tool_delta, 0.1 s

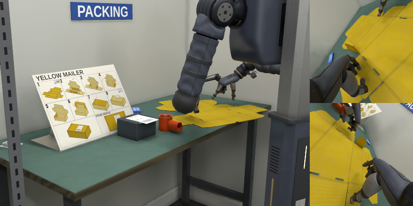R 364 427 1909, -16 97 17, -97 -12 -22, 71, tips 15 -12 123, 16 105 124, 6 43 74, -10 40 67, -22 39 59. L 180 452 1671, 4 99 -11, 33 -11 -94, 16, tips 17 -25 106, 17 -69 108, 6 -43 74, -10 -40 67, -22 -39 60. Base. Camera 486, 0 23 97, 100 0 0

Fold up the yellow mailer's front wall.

R496502505501501500501t500500500i500500500m500500500r500500501l500500500 L498494503499500500500t500500500i500500500m500500500r500500500l500500500 B496500500
